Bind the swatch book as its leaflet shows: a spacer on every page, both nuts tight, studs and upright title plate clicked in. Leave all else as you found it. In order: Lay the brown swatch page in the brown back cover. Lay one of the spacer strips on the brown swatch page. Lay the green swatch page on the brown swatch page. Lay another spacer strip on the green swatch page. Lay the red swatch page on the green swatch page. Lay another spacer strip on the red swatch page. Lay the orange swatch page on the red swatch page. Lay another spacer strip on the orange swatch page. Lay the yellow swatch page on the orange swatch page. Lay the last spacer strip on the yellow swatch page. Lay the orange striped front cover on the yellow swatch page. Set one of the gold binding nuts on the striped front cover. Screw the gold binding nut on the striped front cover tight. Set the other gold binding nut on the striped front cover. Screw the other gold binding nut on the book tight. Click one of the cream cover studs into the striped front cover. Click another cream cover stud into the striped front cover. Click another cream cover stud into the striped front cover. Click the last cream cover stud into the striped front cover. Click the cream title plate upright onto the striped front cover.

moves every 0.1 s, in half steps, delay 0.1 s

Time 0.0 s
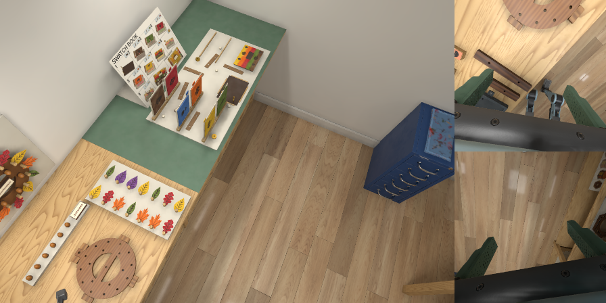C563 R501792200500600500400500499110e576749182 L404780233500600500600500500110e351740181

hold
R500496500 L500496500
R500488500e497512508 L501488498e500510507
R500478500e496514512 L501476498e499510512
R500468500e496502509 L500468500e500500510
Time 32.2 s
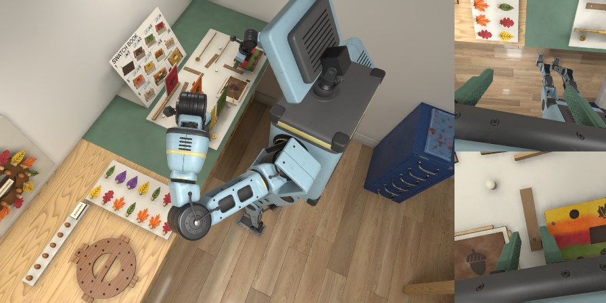C563 R532818543476597511541500591031e621761523 L490727369500600499555501584110e489702299

R515536496500506500500
R515542496499506502500
R511534498499506502500
R506528499
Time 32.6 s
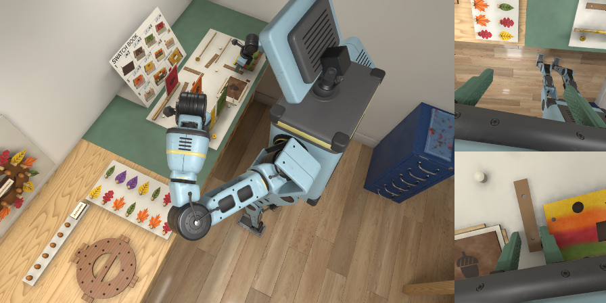C563 R535825543476596511544500590031e623763522 L490727369500600499555501584110e489702299

R501520498
R501512498
R500504500
hold
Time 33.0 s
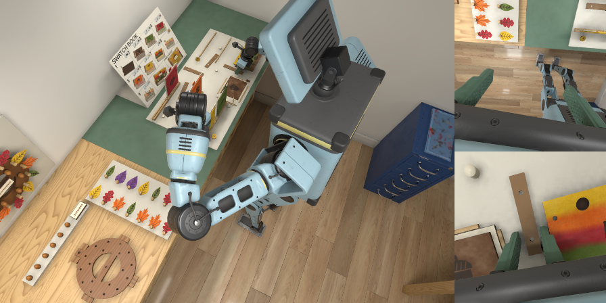C563 R535828543476596511545501589031e623765521 L490727369500600499555501584110e489702299

hold
hold
hold
R500500500500500500469
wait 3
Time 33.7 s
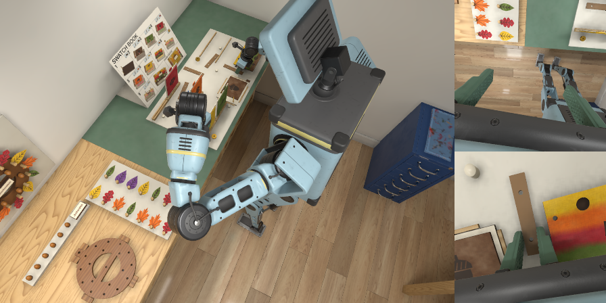C563 R535828543476597511545501589021e623765521 L490727369500600499555501584110e489702299

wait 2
R499474494
R499448482
R499442444500498500500
R498454406
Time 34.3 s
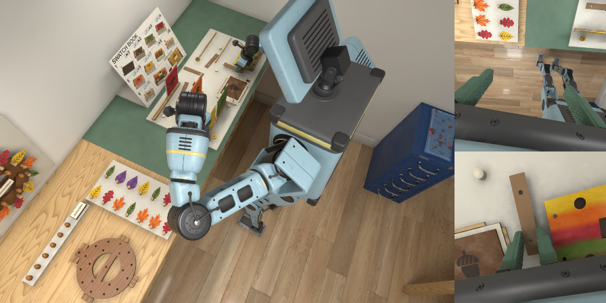C563 R535821540476596511545500589021e625763522 L490727369500600499555501584110e489702299

R498460383501496498500
R496462379
R498464380498496499500
R498470390
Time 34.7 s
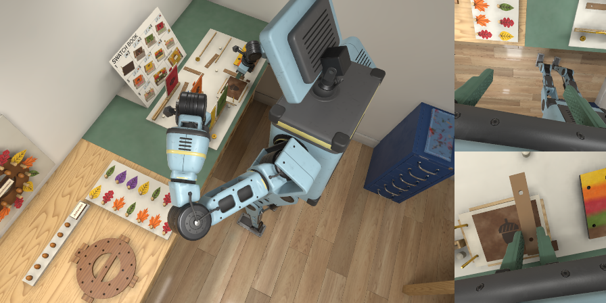C563 R535813518476596512543499590021e624764521 L490727369500600499555501584110e489702299

R499486419500498500500
R499506449500498500500
R498510476
hold
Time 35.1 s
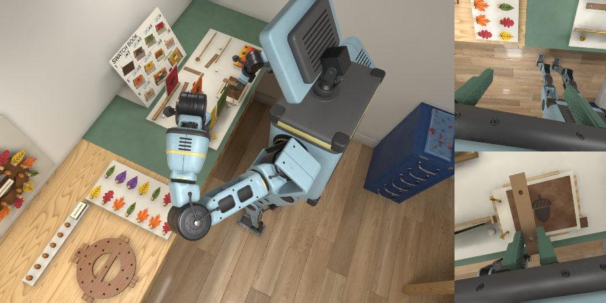C563 R534810500476597511541499591021e620768518 L490727369500600499555501584110e489702299

hold
hold
hold
R489502484e488514489
R477506468
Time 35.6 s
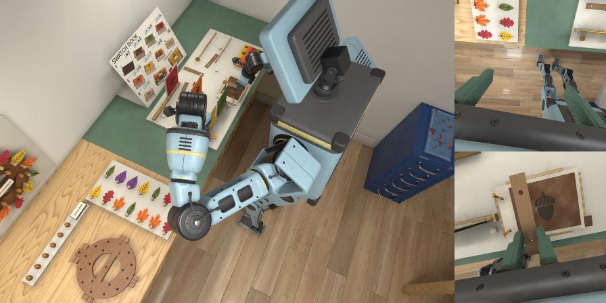C563 R534810499476597511541500591021e620768518 L490727369500600499555501584110e489702299

R470508460
R470508460
R479512469499500502500
R489516482
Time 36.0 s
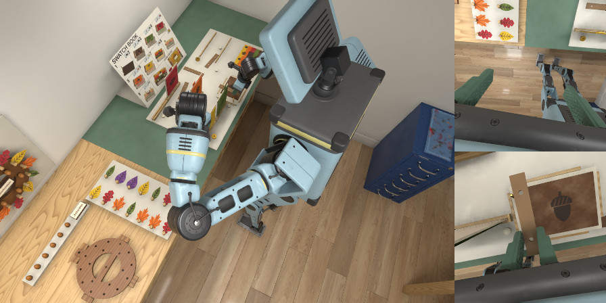C563 R529812492477597511541500591021e613772514 L489727369500600499555501584110e489702299

R496516492
R500516497
R500516500
R500518500
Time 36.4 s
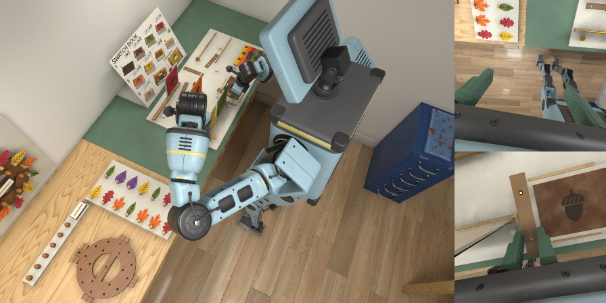C563 R527815489476596510541500591021e612774512 L490727369500600499555501584110e489702299

R499518502
R500516500
R498510499
R498504496
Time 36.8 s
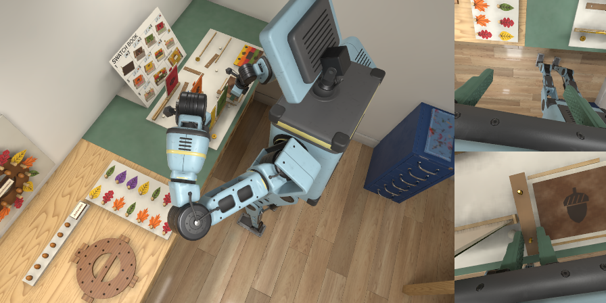C563 R527819489476596510541500591021e612775511 L490727369500600499555501584110e489702299

R501500498
R504500501
hold
R502502504
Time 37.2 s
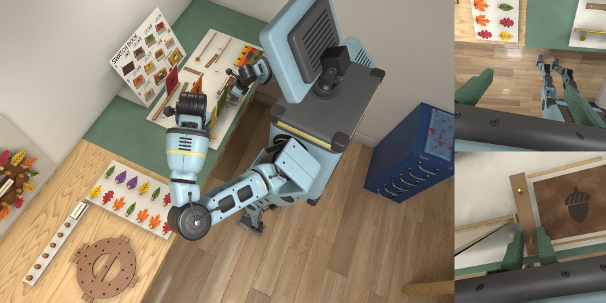C563 R527819489476596510541500591021e612775511 L490727369500600499555501584110e489702299

R498502503
R496502502
R497504500
R501506498
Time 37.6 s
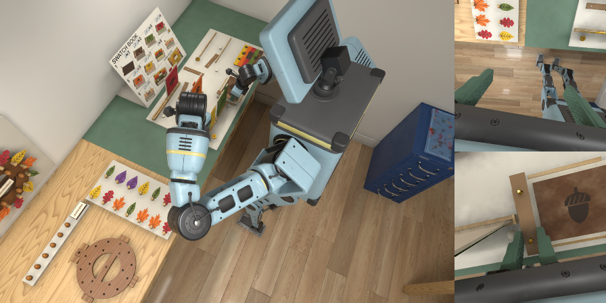C563 R527820490476596510541500591021e612775511 L490727369500600499555501584110e489702299

hold
R501502498
hold
hold
R500510500
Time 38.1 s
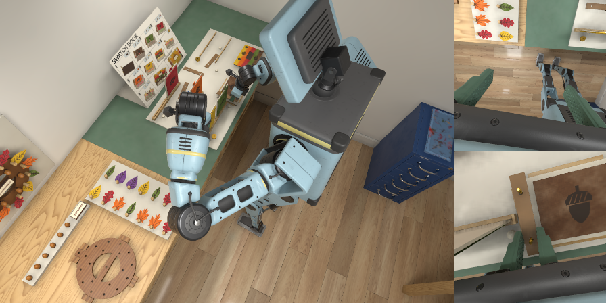C563 R527821489476596510541500591021e612775511 L490727369500600499555501584110e489702299

R499518502
R500522500
R500520500
hold
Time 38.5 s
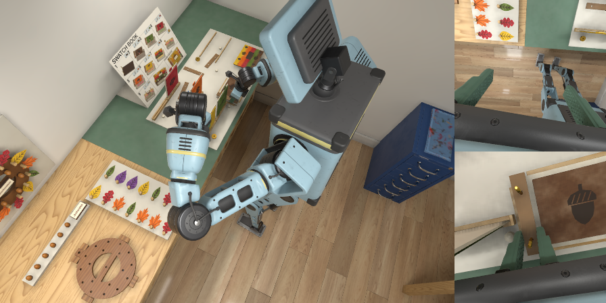C563 R527824489476596510541500591021e613776510 L490727369500600499555501584110e489702299

R500504500
hold
hold
R499500502500500500510
R499500502500500500507
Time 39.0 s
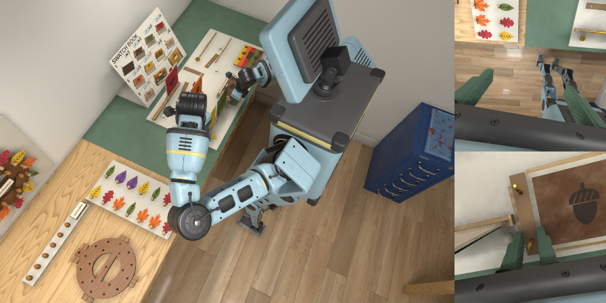C563 R527825489476596510541500591029e613776510 L490727369500600499555501584110e489702299

hold
hold
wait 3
R500476500500500500512
R502450497
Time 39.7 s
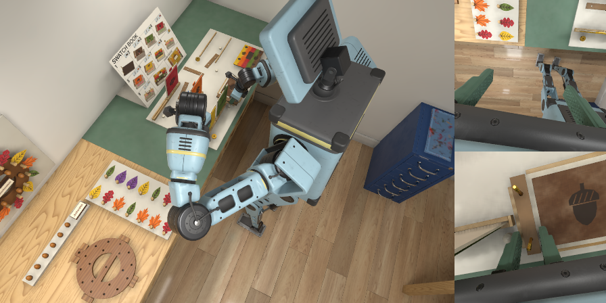C563 R527824490476596510541500591030e613776510 L490727369500600499555501584110e489702299

R511430488502500504500
R525424476504500505500e508494509
R541426459506500512500
R550434450508500519500
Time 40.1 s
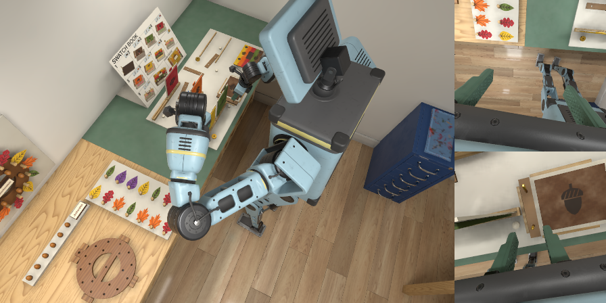C563 R531810486472595512541500591040e613774512 L489727369500600499555501584110e489702299

R530432477511500526500
R496426512514500531500
R459428527515500534500
R438430516515500534500
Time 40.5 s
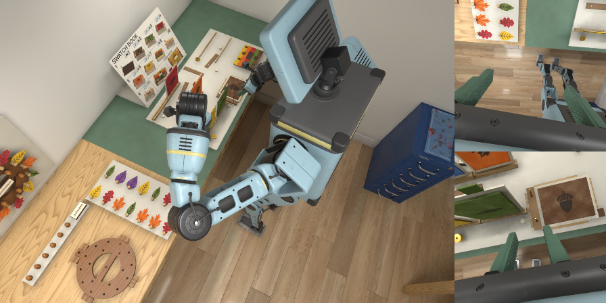C563 R534795483454586521541500591040e619772515 L490727369500600499555501584110e489702299

R440430483514500528500
R456434452510500523500
R471446448508500516500
R482464461504500511500
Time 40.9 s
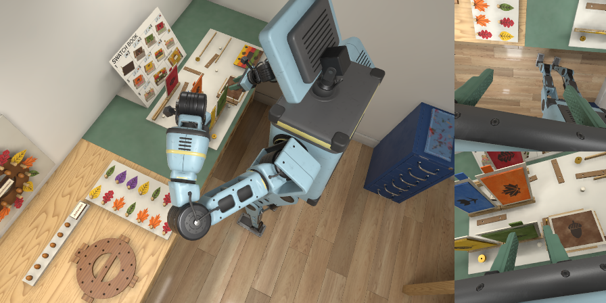C563 R523780478438573528541500591040e609772513 L489727369500600499555501584110e489702299

R490482480
hold
hold
hold
R495506504504500511500
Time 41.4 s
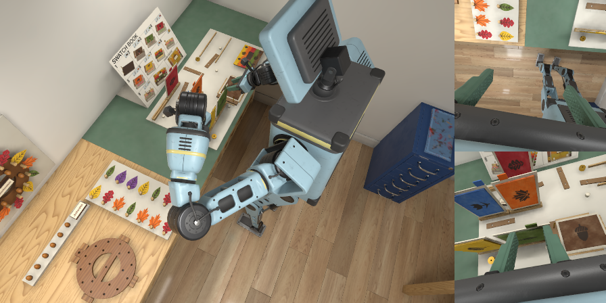C563 R521777475436571529541500591040e603773511 L490727369500600499555501584110e489702299

R491514506510500520500
R488520509512500524500e540516497
R486518509510500523500
R484518508506500515500
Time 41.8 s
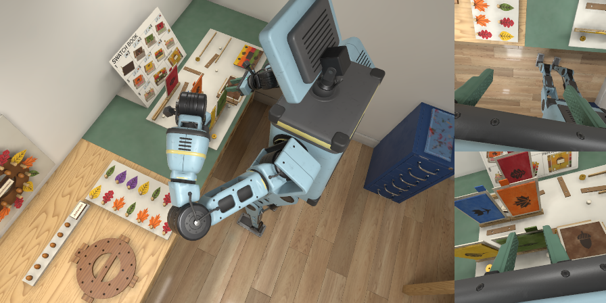C563 R519780476427559533541500591040e610775510 L490727369500600499555501584110e489702299

R482514507504500508500
R482512507
R485510506
R492506504
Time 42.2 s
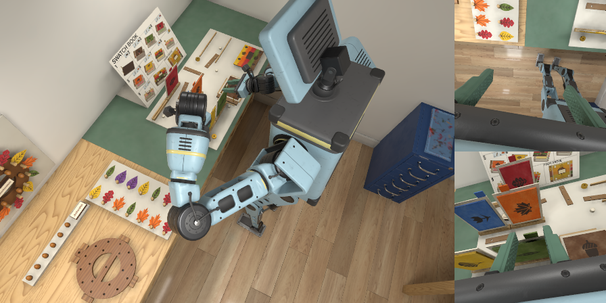C563 R516783477424554535541500591040e611776510 L490727369500600499555501584110e489702299

hold
hold
R500500500500500500460
hold
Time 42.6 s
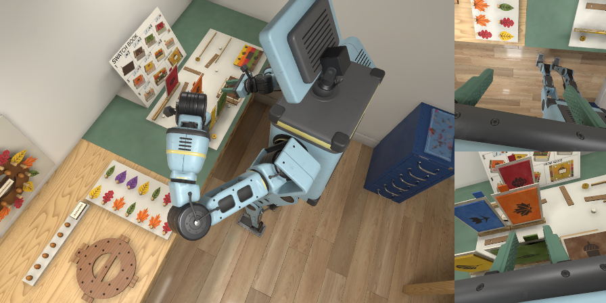C563 R515783478424554535541500591040e611776510 L490727369500600499555501584110e489702299

hold
hold
hold
hold
R501484498
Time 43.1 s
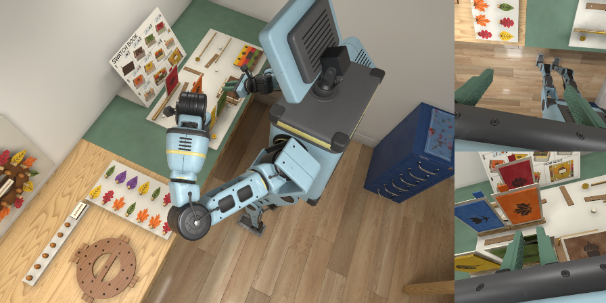C563 R515783478424554535541500591021e611776510 L490727369500600499555501584110e489702299

R500468500
R500454500
R500454503498500499500
R511474516486500495500
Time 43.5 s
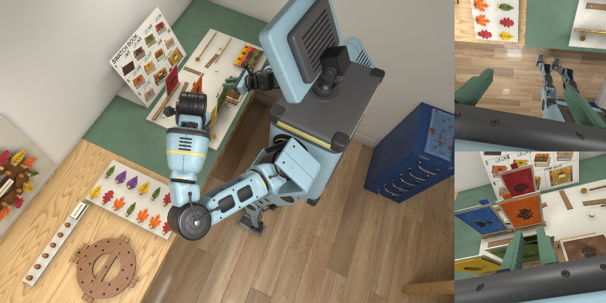C563 R515775478424555534541500591021e607773511 L490727369500600499555501584110e489702299

R520498533470500490500
R535514549455500483500
R544520561447502480500
R549524565440510480500
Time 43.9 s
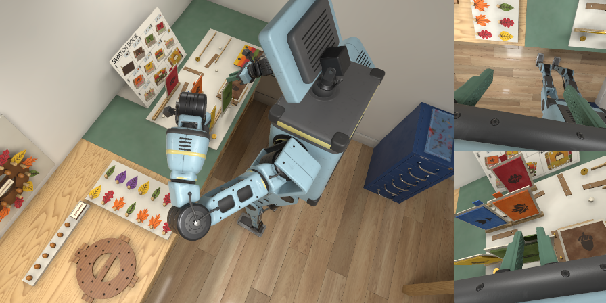C563 R520776486429568519542519589021e614769517 L490727369500600499555501584110e489702299

R550524563438518479500e585466524
R551524559440526480500e572472514
R551524556444532481500e563476510
R547526553448536479500e551480506
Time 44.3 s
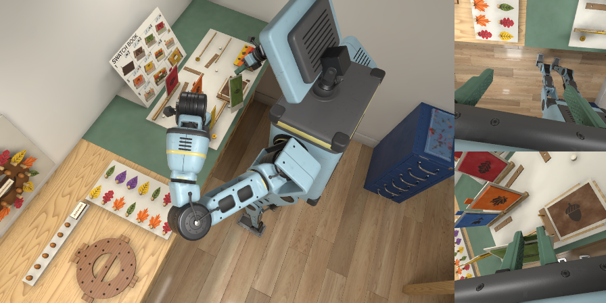C563 R531781499441581495559547566021e632762522 L490727369500600499555501584110e489702299

R543522553451540478500
R540522550452542477500
R537524551453542472500
R529520552455540471500
